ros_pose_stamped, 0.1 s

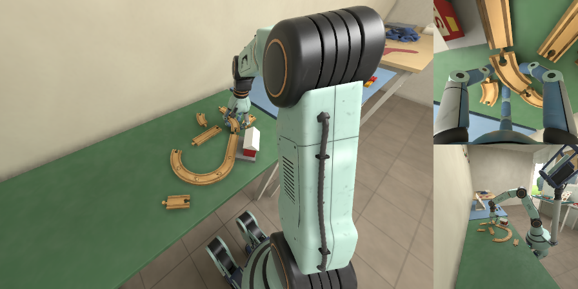R 447 -235 37, 1 -1 -100, 100 1 1, 48, tips 0 -30 146, 30 17 147, -26 16 146. Base. Camera 84 163 504, 52 -40 -76, -61 -79 0
pose: {position: {x: 0.4470, y: -0.2349, z: 0.0373}, orientation: {x: 0.704, y: 0.710, z: 0.000, w: 0.006}}
gripper: {position: 0.0475}
thumb: {thumb_x: 0.0000, thumb_y: -0.0300, thumb_z: 0.1464}
index: {index_x: 0.0300, index_y: 0.0171, index_z: 0.1470}
middle: {middle_x: -0.0261, middle_y: 0.0161, middle_z: 0.1462}
base: {forward: 0.0000, left: 0.0000, turn_left: 0.000}

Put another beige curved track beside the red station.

pose: {position: {x: 0.4466, y: -0.2346, z: 0.0358}, orientation: {x: 0.706, y: 0.709, z: 0.000, w: 0.006}}
gripper: {position: 0.0322}
thumb: {thumb_x: 0.0000, thumb_y: -0.0256, thumb_z: 0.1459}
index: {index_x: 0.0222, index_y: 0.0114, index_z: 0.1447}
middle: {middle_x: -0.0237, middle_y: 0.0169, middle_z: 0.1459}
base: {forward: -0.0001, left: -0.0001, turn_left: 0.000}
